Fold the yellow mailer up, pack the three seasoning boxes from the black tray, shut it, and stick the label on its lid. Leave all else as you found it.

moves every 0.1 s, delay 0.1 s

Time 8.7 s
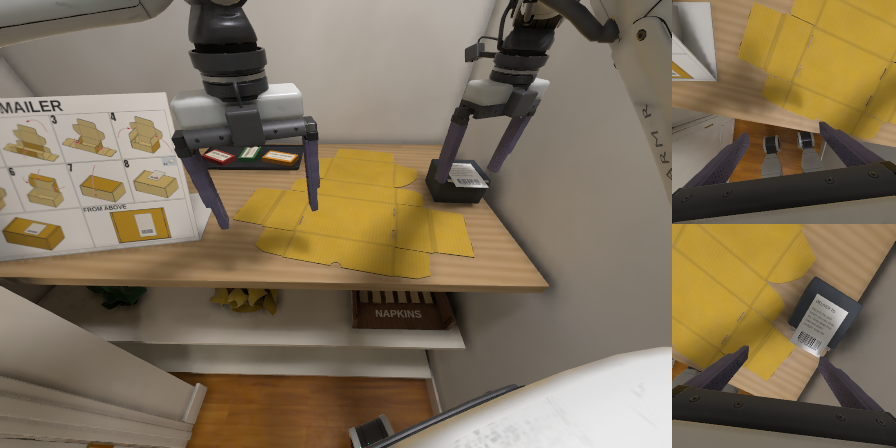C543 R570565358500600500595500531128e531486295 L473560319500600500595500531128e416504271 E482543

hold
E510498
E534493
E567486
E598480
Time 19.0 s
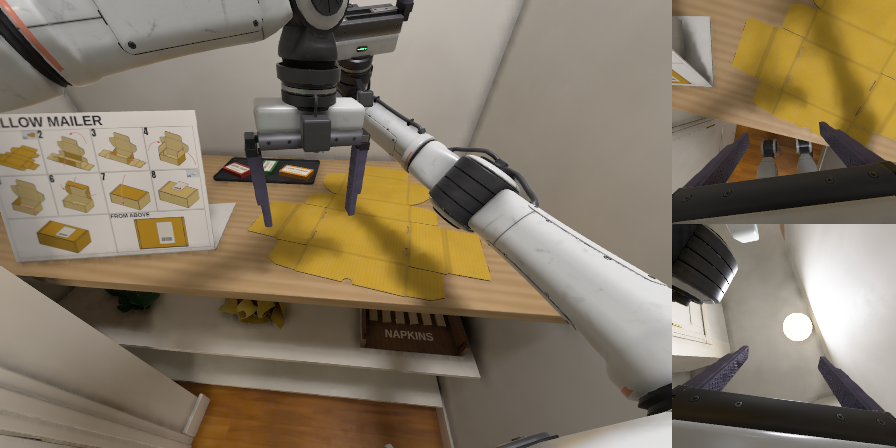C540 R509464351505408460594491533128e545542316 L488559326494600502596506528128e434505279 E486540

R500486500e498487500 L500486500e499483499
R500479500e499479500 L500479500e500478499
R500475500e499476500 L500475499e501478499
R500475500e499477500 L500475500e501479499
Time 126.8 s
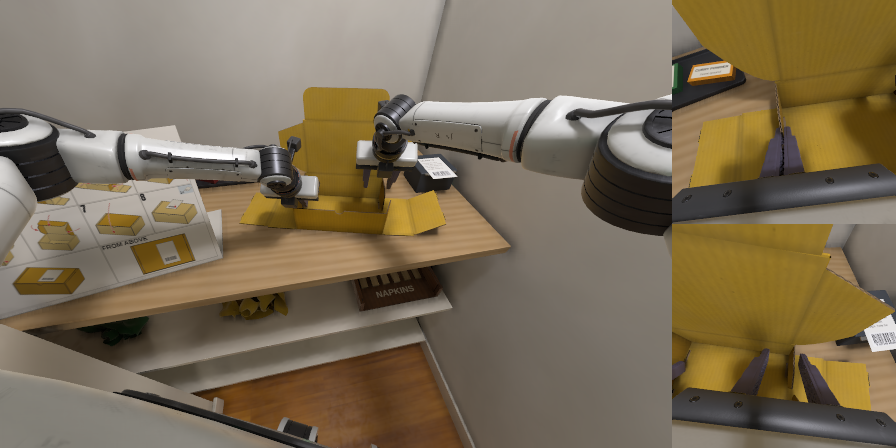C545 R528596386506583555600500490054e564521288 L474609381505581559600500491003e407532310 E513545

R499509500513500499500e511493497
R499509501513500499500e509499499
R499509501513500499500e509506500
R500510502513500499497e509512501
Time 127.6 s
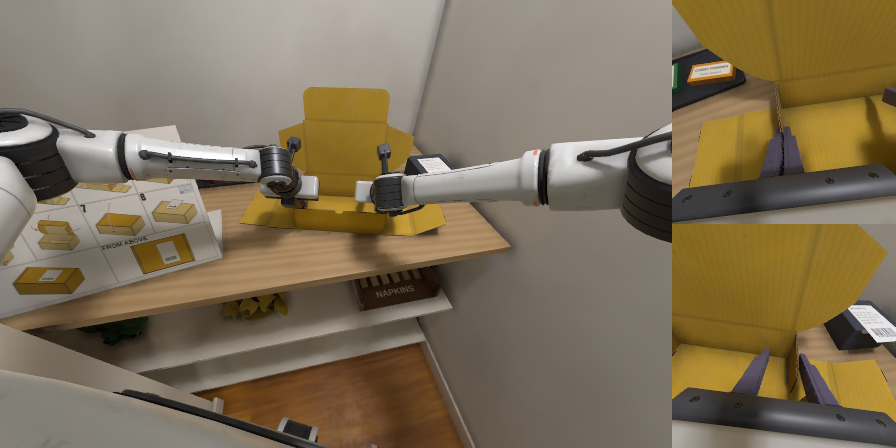C545 R530603385508560580600500491031e573526287 L474609381506581559600500491003e406532310 E513545

R505506500501500500469e503503500
R502506500e503505500
R499507500501499500500e501506501
R500507501
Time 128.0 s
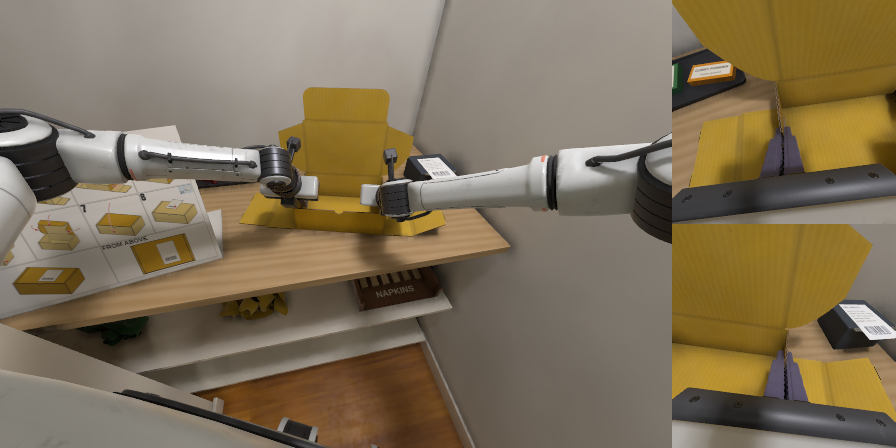C545 R532603385508559581600500490002e575526287 L474609381506581559600500491003e406533310 E513545

R501507501502500500500
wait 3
R500505501502500499512
R500503501
R499501501
R499498501501501500500
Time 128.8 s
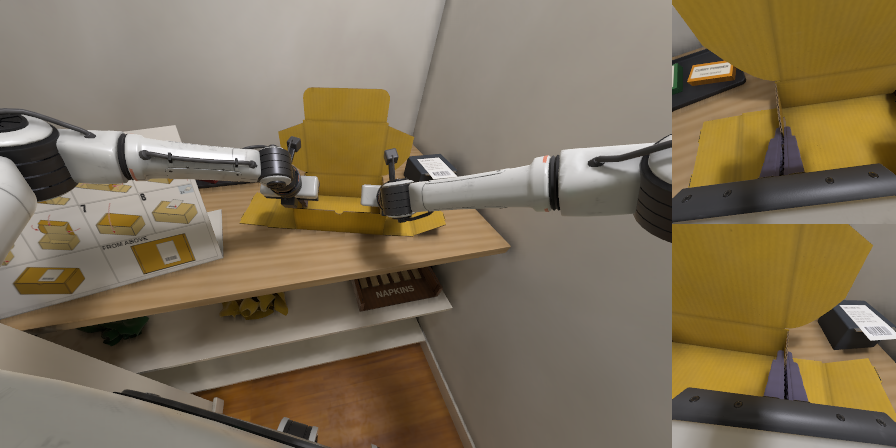C545 R532603385507558581600500491002e575526287 L474609381506581559600500491003e406533310 E513545

R499489498495501500500
R499480494489500501500
R499475493486500501500
R500476492485501501500
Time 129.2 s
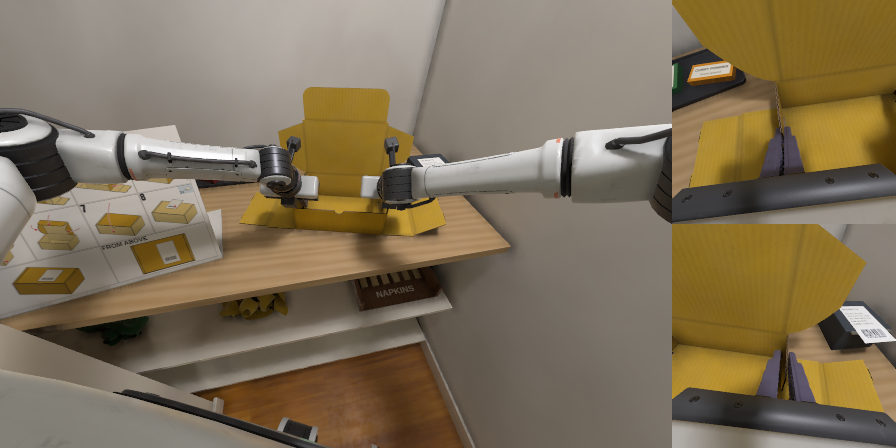C545 R532597383507567574600500490014e575518285 L474609381506581559600500491003e407532310 E513545

R499476492485500502500
R499478490485499503486
R501487480487499507500
R503495469490498511500
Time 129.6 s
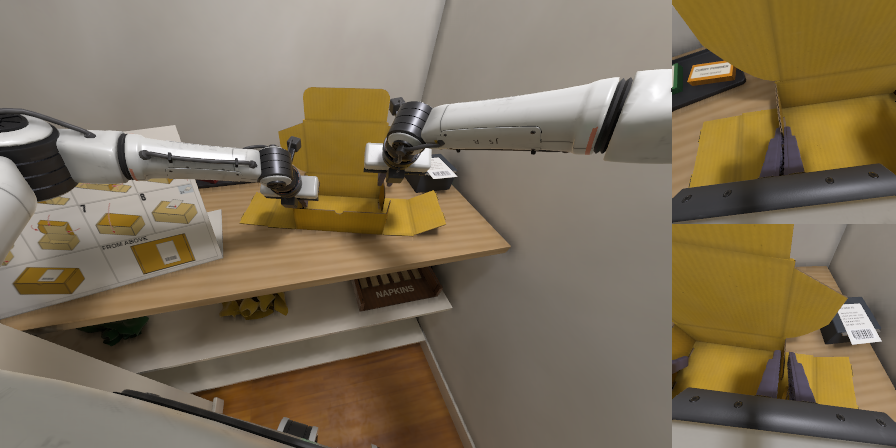C545 R532587378504582557600502491012e578513283 L474609381506581559600500491003e407532310 E513545

R506493464491497513500
R506488466490496514500
R508490472489496514500
R511495480488497513500
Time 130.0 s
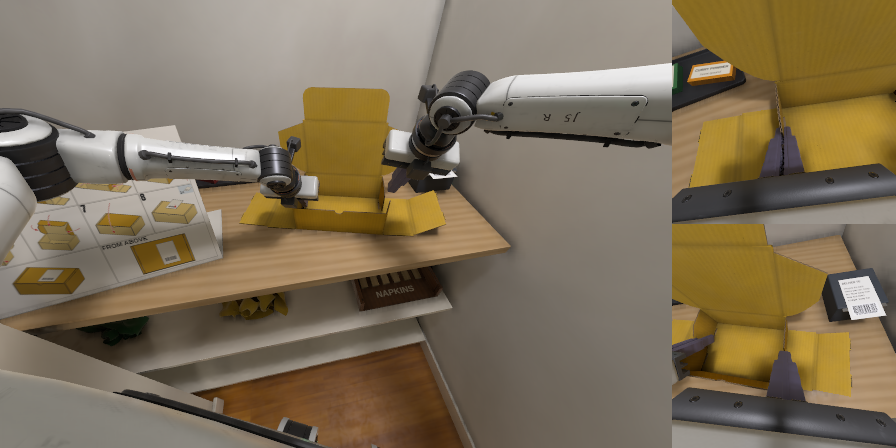C545 R534582363484588545598521494000e595512275 L474609381506581559600500491003e407533310 E513545

R511502491489497513500
R508509500489497513500
R503514507489497514500
R499518512490498513500
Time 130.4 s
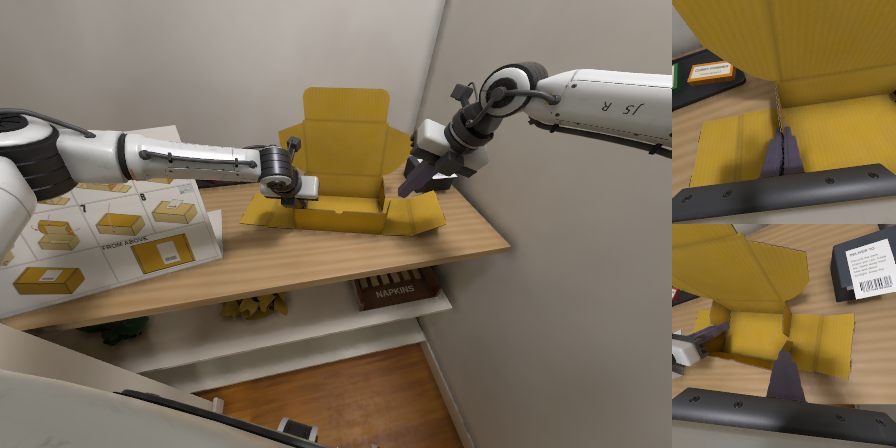C545 R538583359465589529592539493000e599522276 L474609381506581559600500491003e406533310 E513545

R499528509494499507500
R499537504499500502500
R500540501
R499537502500500500500e497514503
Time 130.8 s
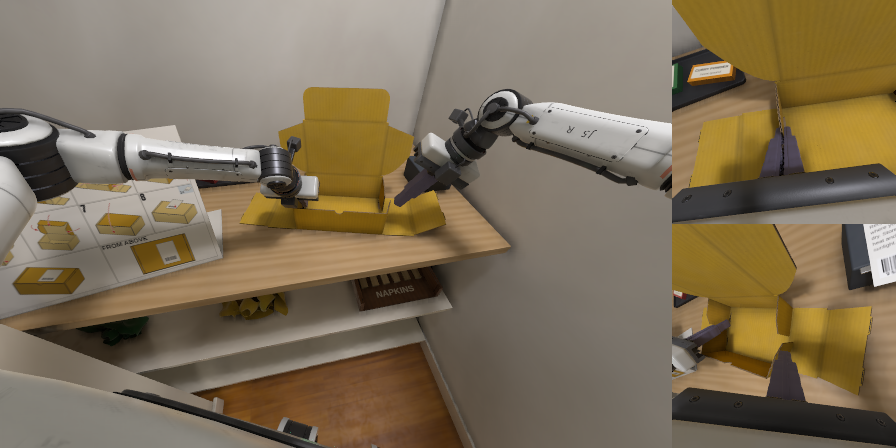C545 R538597362455587522588547492000e597533278 L474609381505581559600500491003e407532310 E513545

R490524507498499500500
R479510512496498500500
R474503510493497500500
R474500504491495500500
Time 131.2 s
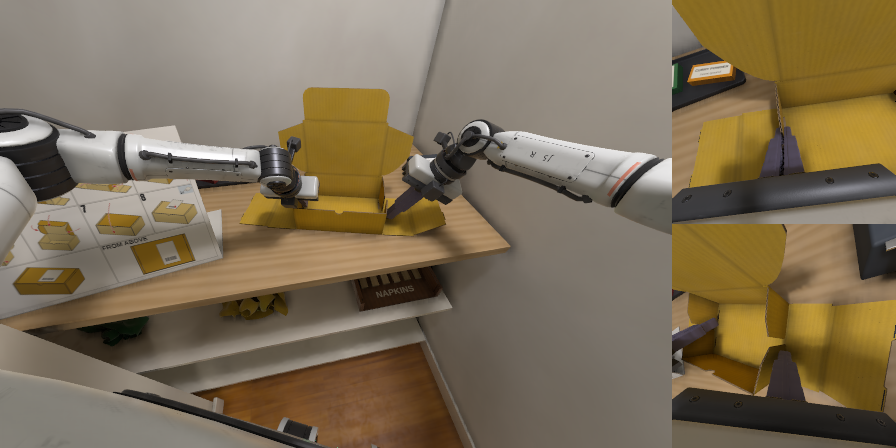C545 R532605365454587517588547492000e585537285 L474609381505581559600500491003e407533310 E513545

R475500498494496500500
R477501494498499500500
R483501492
R487500492
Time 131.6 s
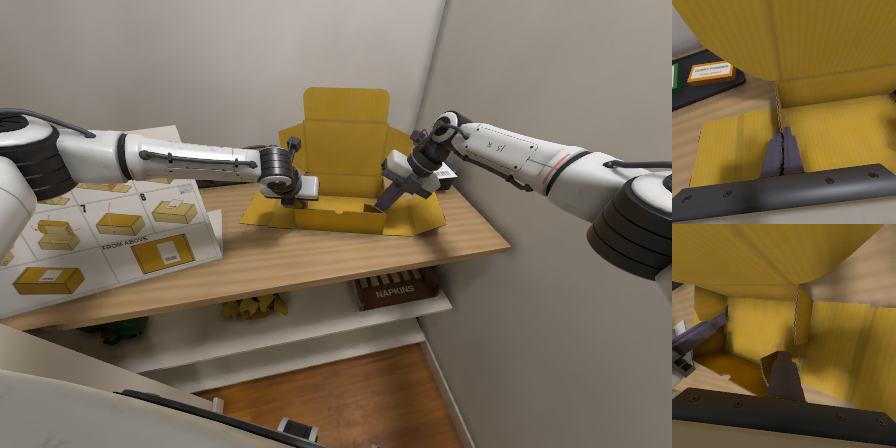C545 R521605363454588508588547492000e578537287 L474609381506581559600500491003e406533310 E513545

R491500492
R493501492
hold
hold
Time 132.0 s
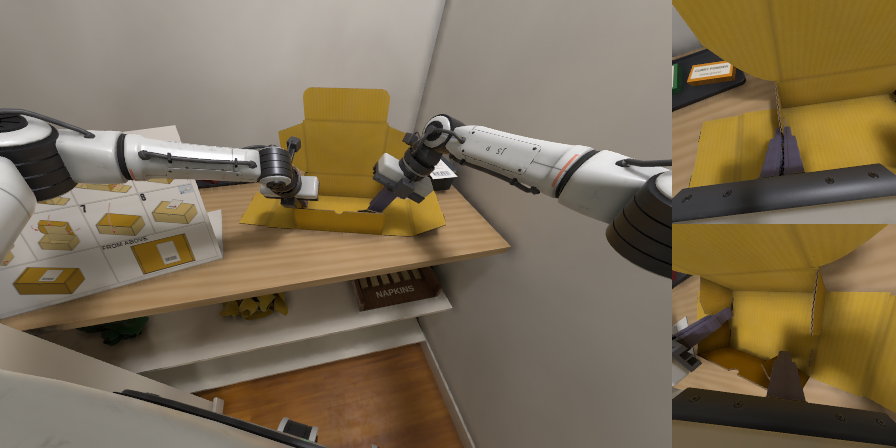C545 R518605359454588509588547492000e580536286 L474609381506580559600500491003e406533310 E513545

R502501504
R506501508
R516501513
R525501515
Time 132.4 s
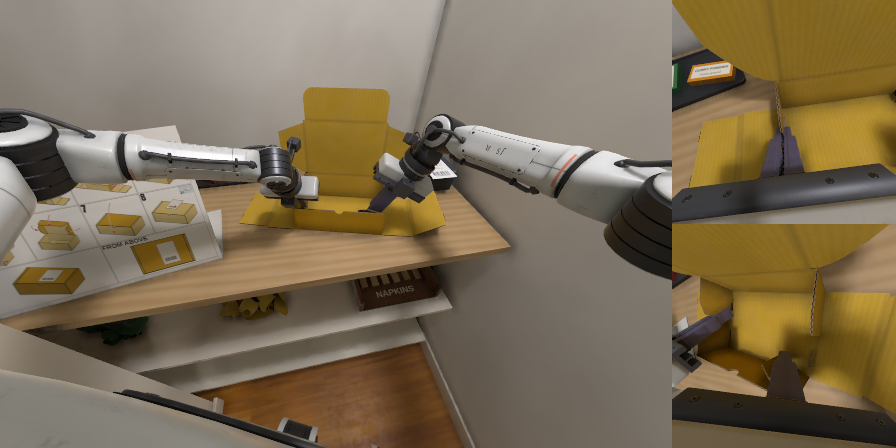C545 R520605362454588508588547492000e578537287 L474609381506580559600500491003e406533310 E513545

R526500509501501500500
R523500502503502500500
R522499499504502499500
R521497497504502499500
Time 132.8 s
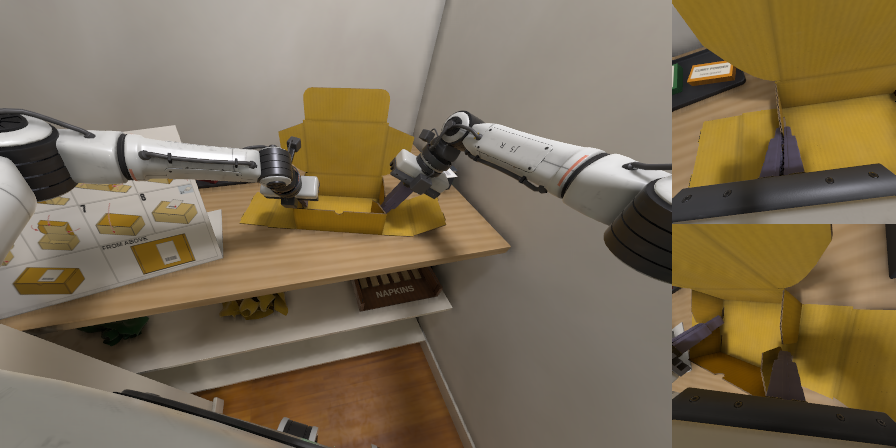C545 R531604364454588512588547492000e585537285 L474609381506580559600500491003e406533310 E513545

R516486496505503500500
R510474496505503500500
R507469495505503499500e521477486
R506471495505503499500e519477485
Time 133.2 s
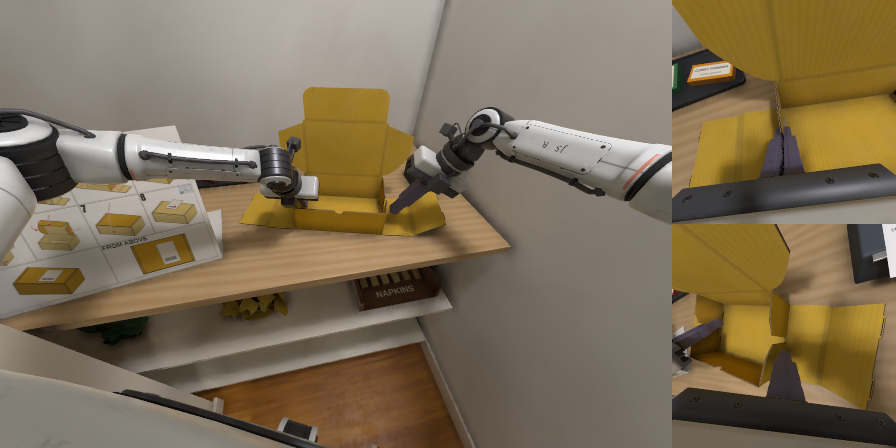C545 R537596362456587521588547492000e597530278 L474609381506580559600500491003e406533310 E513545

R504483497503502500500
hold
hold
R485495500505503496500
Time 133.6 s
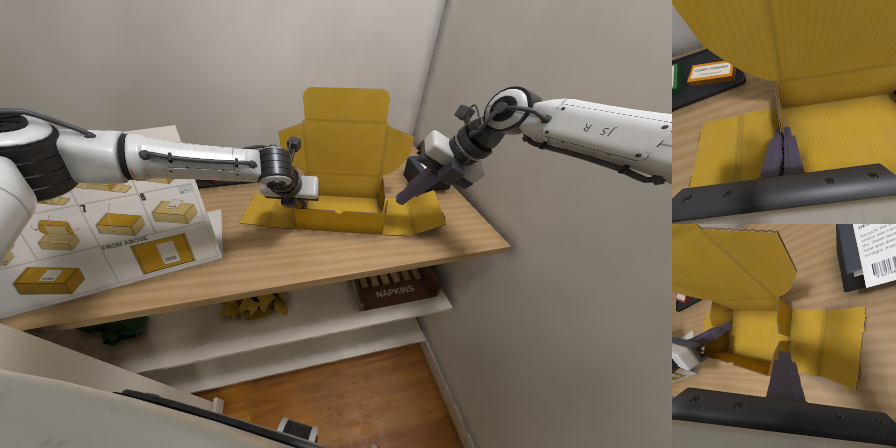C545 R539590361457586526588547491000e600527276 L475609381506580559600500491003e406532310 E513545

R473490498510506492500
R481491497510506489500
R500496498507507487500
R516501501504507486500
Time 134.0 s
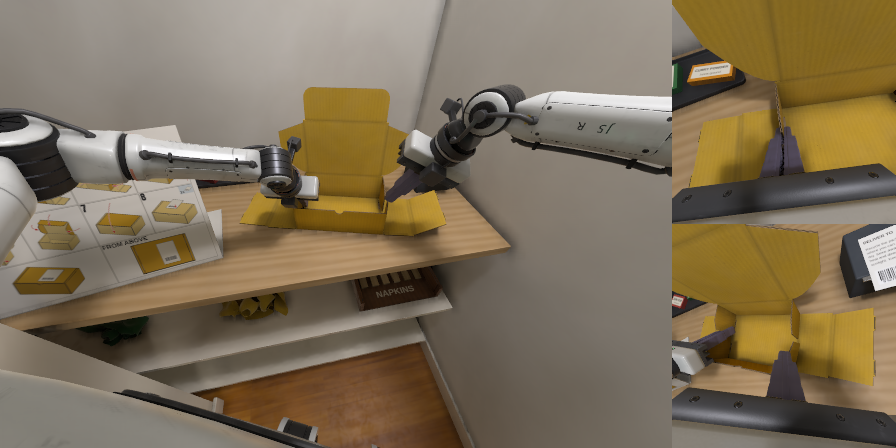C545 R532586360471587540593536489000e597515275 L475609381506580559600500491003e407532310 E513545

R526505503503507485500
R535508506504507485500
R541511508505506484500e495489498
R545514512506504485500e498494499
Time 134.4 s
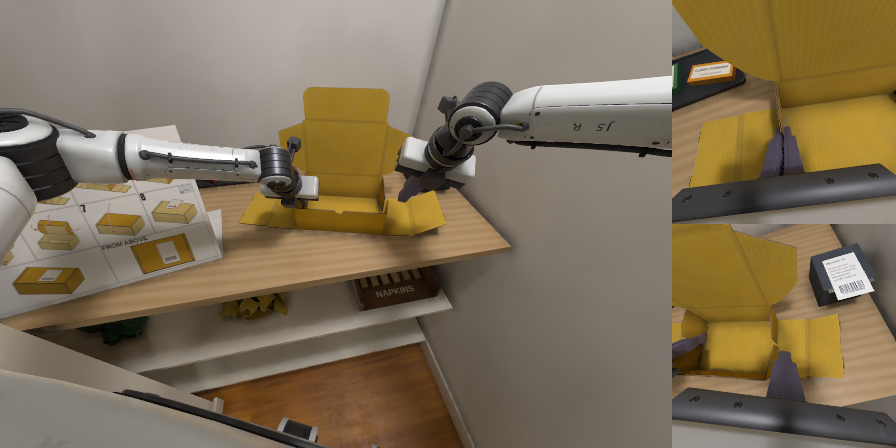C545 R544588361496588547597515480000e594509274 L475609381506580559600500491003e407533310 E513545

R546515515507501486500e503500498
R547515517506496490500e513508495
R545512517503492495500e524520492
R545507512495492499500e524523492
